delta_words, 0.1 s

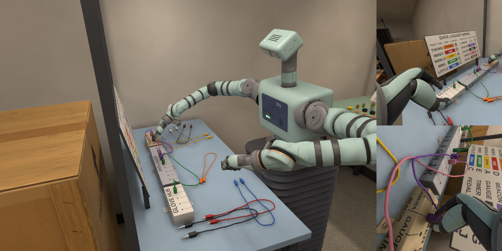R -237 646 1328, -66 72 21, -25 4 -97, 7, tips 15 25 104, 14 51 106, 6 38 53. L 117 477 716, -20 77 60, 98 21 5, 14, tips 13 -20 104, 13 -58 105, 5 -36 62. Base. Camera 1535, -2 40 92, 100 5 0

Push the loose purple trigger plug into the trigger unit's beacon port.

R down 1 tipaway 0 open 8t499492500i499509499m500499504 L right 0 tipaway 0 open 1t500500500i500500500m500500500 B500500500
